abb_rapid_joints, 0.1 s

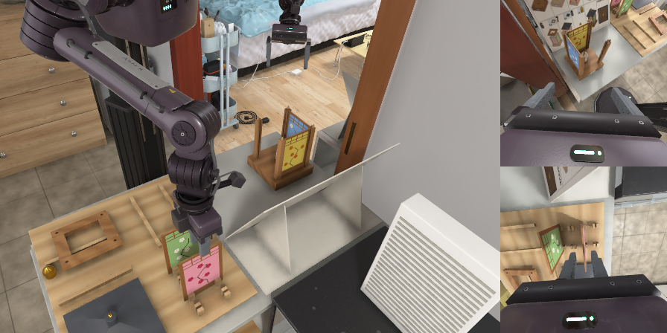R joints 102 55 -127 66 -66 16 39, 538 -478 185, 2 -1 -100, 90 -44 3, 28. L joints 103 89 -115 130 -44 9 67, 410 200 267, 29 -58 -76, -90 -44 0, 110. Torso joints 879. Base. Camera 826 -838 814, -34 66 -67, 87 49 4
T_ROB_R: MoveAbsJ [101.8,54.8,-127.0,65.9,-66.0,16.2,38.9], vmax, fine, tool0;
T_ROB_R: g_MoveTo 27.9;
T_ROB_L: MoveAbsJ [102.6,89.5,-114.6,130.0,-43.9,8.9,66.6], vmax, fine, tool0;
T_ROB_L: g_MoveTo 110.0;
Set_torso [878.6];
Set_base [0.0,0.0,0.0];

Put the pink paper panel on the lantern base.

T_ROB_R: MoveAbsJ [97.8,54.8,-123.7,64.5,-65.4,14.6,38.1], vmax, fine, tool0;
T_ROB_L: MoveAbsJ [102.8,89.5,-114.4,130.1,-44.1,9.0,66.8], vmax, fine, tool0;
Set_torso [877.1];
Set_base [0.0,0.1,0.0];
